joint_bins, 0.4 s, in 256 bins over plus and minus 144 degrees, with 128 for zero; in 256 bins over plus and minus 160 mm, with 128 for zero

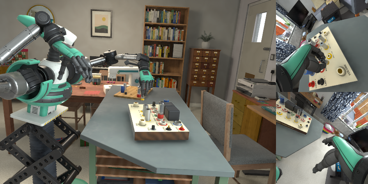R joints 135 91 -70 128 -79 104 -142, 343 -328 288, 1 0 -100, 100 0 1, 96, tips 15 -12 123, 21 106 124, 4 106 125, -13 107 122, -28 104 102. L joints 122 46 -103 91 121 -59 -28, 556 103 139, 0 0 -100, -39 92 0, 11, tips 15 -33 124, 23 -60 125, 5 -58 125, -11 -43 56, -22 -42 51. Torso joints 199. Base. Camera 684 -1038 433, -13 96 -24, 99 15 5

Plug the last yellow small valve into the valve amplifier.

128 128 128 128 128 128 128 255 128 128 128 128 128 128 128 128 128 128 128 128 128 128 128 124 122 129 123 127 130 127 0 128 128 128 128 128 128 128 128 128 128 128 128 128 128 128 128 128 128 128
